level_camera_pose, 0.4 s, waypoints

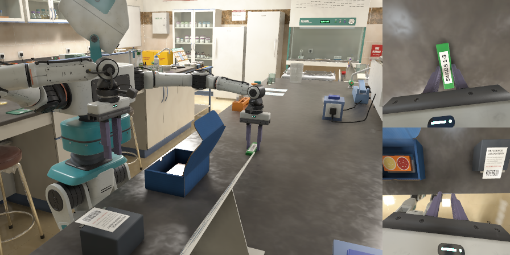R -243 373 951, 0 100 0, -54 0 -84, 30. L 287 529 1421, 0 100 0, -92 0 39, 35. Base. Camera 544, 0 29 96, 100 0 0
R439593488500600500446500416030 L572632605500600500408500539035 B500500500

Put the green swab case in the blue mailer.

L569614605500600500408500539027
